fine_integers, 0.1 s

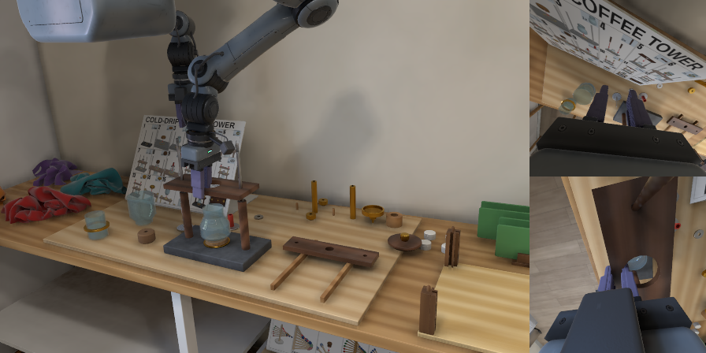R 197 7 192, -4 9 -99, 97 26 -2, 16. L 398 299 287, -1 0 -100, 49 -87 -1, 35. Base. Camera -488 -912 611, 66 67 -33, 70 -72 -7
19717,676,19222,-18620,-24152,-698,1626,39779,29948,28745,-30363,-7910,142,3477,0,0,0

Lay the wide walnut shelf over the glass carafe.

19725,624,17565,-18645,-24136,-749,0,39779,29919,28745,-30365,-7910,142,3477,-8,8,0
